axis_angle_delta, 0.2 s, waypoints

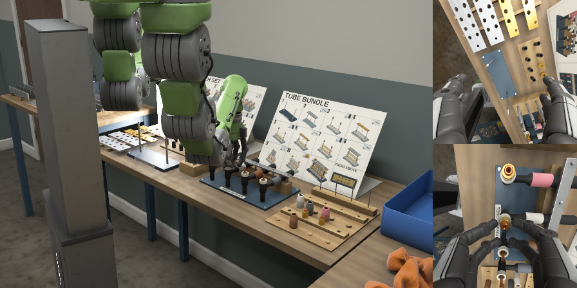R 418 158 952, 0 0 -100, 93 37 0, 22, tips 18 -19 147, 18 20 146, -18 14 145, -18 -15 145. L 301 589 1068, 0 0 -100, 100 -9 0, 126, tips 18 74 147, 18 -74 147, -18 -74 147, -18 74 147. Base. Camera -263 -995 1529, 44 82 -35, 88 -48 0

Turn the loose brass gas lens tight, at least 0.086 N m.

right position: 0.1 0.1 0.0; rotation: -0.01 0.01 1.00 4.2; gripper: 2.3; thumb: 0.0 0.0 0.0; index: 0.0 0.0 0.0; middle: 0.0 0.4 0.1; ring: 0.0 -0.4 0.1
left position: 0.0 0.0 0.0
base: 0.0 0.0 0.0
